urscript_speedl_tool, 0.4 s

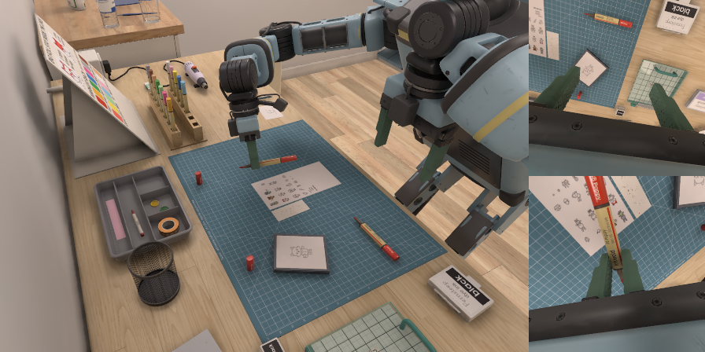R -18 555 699, 17 94 -31, 7 -32 -94, 14. L 230 363 478, -1 100 2, 48 2 -88, 92. Base. Camera 652, 1 65 76, 100 -1 0

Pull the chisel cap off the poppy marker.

speedl(in_tool([0.068, 0.082, 0.010, -0.25, 0.17, 0.85]), a=5) # right
rq_move(255) # right
speedl(in_tool([-0.054, -0.048, 0.048, 0.55, 0.20, -1.15]), a=5) # left
rq_move(157) # left
set_base([0.000, 0.000, 0.000])
